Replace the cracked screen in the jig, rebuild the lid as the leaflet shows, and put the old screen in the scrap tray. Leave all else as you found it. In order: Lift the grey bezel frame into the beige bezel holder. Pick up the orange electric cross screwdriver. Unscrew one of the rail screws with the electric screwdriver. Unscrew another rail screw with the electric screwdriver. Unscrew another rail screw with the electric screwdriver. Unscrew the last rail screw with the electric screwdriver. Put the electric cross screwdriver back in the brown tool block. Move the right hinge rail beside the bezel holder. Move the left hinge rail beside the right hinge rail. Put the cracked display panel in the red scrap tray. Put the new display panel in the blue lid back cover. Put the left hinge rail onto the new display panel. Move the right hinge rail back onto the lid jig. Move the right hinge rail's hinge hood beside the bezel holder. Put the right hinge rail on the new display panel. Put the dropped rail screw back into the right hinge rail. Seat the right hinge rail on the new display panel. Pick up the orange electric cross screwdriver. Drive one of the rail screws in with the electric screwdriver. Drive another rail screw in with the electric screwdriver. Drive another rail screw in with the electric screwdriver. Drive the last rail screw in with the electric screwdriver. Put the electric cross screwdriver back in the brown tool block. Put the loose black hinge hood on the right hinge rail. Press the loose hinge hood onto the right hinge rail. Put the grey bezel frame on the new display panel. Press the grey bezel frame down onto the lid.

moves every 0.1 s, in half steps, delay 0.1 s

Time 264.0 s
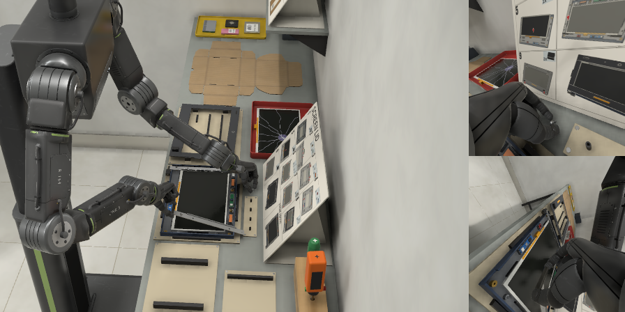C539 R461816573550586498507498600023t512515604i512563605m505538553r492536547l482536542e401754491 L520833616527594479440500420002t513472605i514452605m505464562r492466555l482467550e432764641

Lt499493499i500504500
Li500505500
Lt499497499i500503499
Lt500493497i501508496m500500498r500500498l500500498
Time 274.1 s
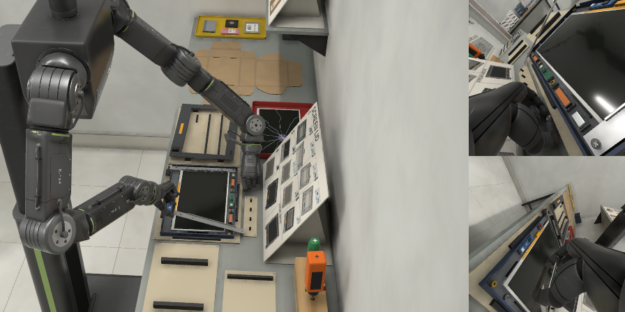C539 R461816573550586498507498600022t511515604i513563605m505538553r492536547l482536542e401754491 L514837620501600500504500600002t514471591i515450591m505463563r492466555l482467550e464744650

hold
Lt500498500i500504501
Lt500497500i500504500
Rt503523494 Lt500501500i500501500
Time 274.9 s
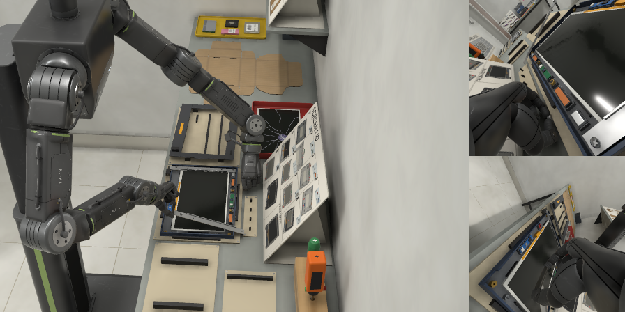C539 R461816573550586498507498600023t512515605i513562605m505538553r492536547l482536542e401754491 L515837620500600500504500600000t515469590i516454590m505463560r492466553l482467549e464744650

Lt500499499m500500497r500500498l500500498
L496500501t500498500
Lm500500498
Lt500497499i500502499r499499499l500499499
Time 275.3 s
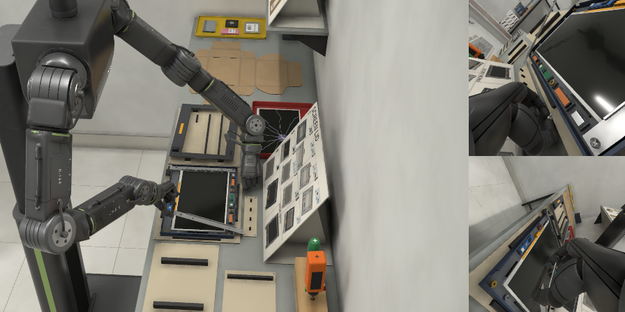C539 R461816573550586498507498600023t512515605i513562605m505538553r492536547l482536542e401754491 L514837620500600500504500600000t515470590i516455591m505463557r492466551l482467547e464744650

Lt501496498i500503499m500500498r499499498
L498496500m500499498l500499498
L498488500r500499498
L498480500t501497499
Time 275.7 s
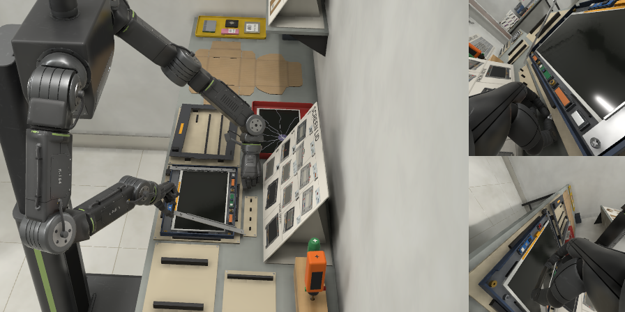C539 R461816573550586498507498600023t512515605i513562605m505538553r492536547l482536542e401754491 L514837620500600500504500600000t514469590i516455591m505463555r491465549l482466545e464744650

L496476501t500498500i500501500m500500501
L496478501r500500501l501500501
Lm500501502
Lt500499500i500502500r500501502
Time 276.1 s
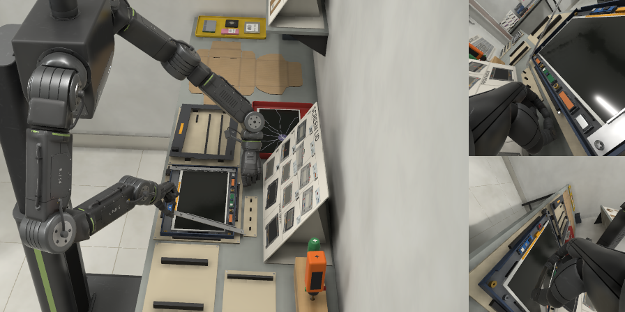C539 R461816573550586498507498600023t513515605i513562605m505538553r492536547l482536542e401754491 L514834620501600500504500600000t515467590i516456591m505463556r492465549l482466545e463743658

Lt500499499i500502499l500500501
Lt500498499i500503499
Lt500497499r500500499l500500499
Li500503499m500499499r500499499
Lt500499500i500501500
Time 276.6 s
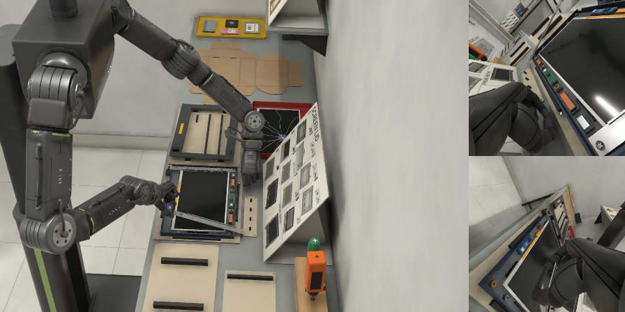C539 R461816573550586498507498600023t513515605i513562605m505538553r492536547l482536542e401754491 L514834620500600500504500600000t514466590i516457591m506463556r492465550l482466545e463743658

L496498501t500499499i500502499
L496498499m500500501r500500501l500500501
Lt500498499
hold
hold
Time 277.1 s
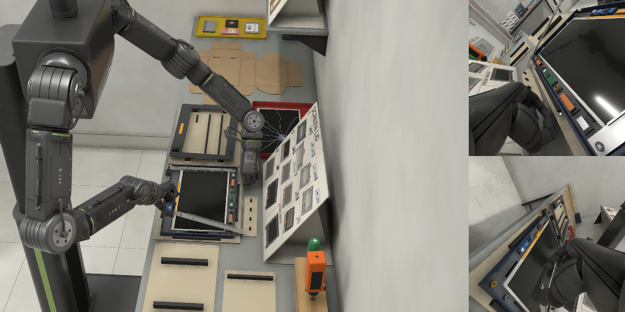C539 R461816573550586498507498600023t513515605i513562605m505538553r492536547l482536542e401754491 L514833620501600500504500600000t514467589i516457591m506463556r492465550l482466546e462743658

L490496502
L482494503
L474494505
L474496505
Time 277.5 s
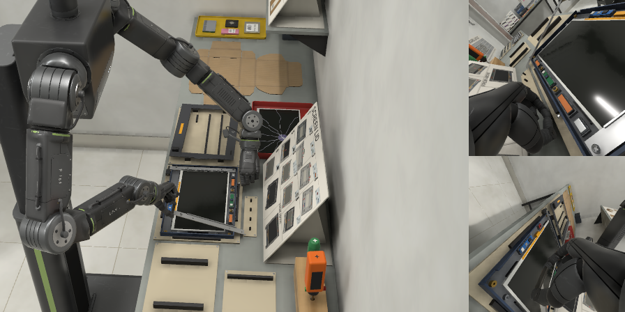C539 R461816573550586498507498600023t513515605i513562605m505538553r492536547l482536542e401754491 L513833620501600500504500600000t514467590i516457591m506463557r492465550l482466546e462743660

L480498504
hold
hold
hold
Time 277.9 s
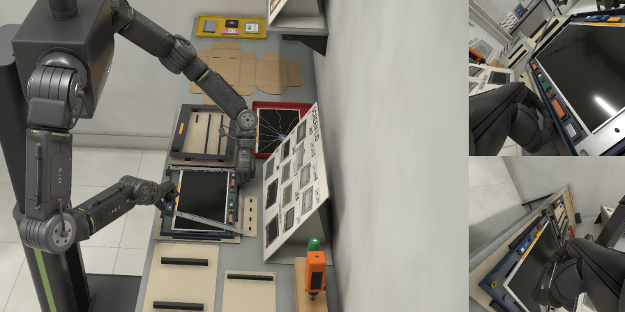C539 R461816573550586498507498600023t513515605i513562605m505538553r492536547l482536542e401754491 L510833621501600500504500600000t514467590i516457591m506463557r492465550l482466546e460743665

hold
L498500500
L498502500
L498504498
L498506498
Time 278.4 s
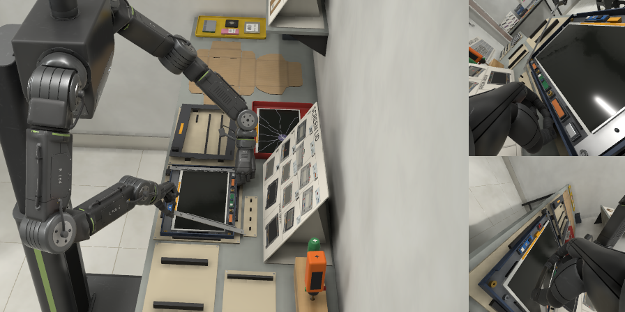C539 R461816573550586498507498600023t513515605i513562605m505538553r492536547l482536542e401754491 L510833621500600500504500600000t514467590i516457591m506463557r492465550l482466546e460743664

hold
hold
hold
L499500504
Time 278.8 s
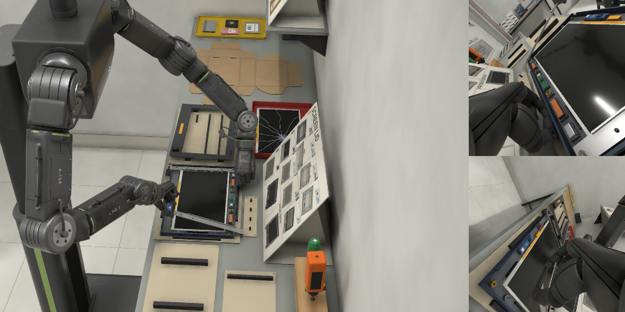C539 R461816573550586498507498600023t513515605i513562605m505538553r492536547l482536542e401754491 L510834621500600500504500600000t514467590i516457591m506463557r492465550l482466546e460744663

L500500508
L502500510
L502500512
L502498510
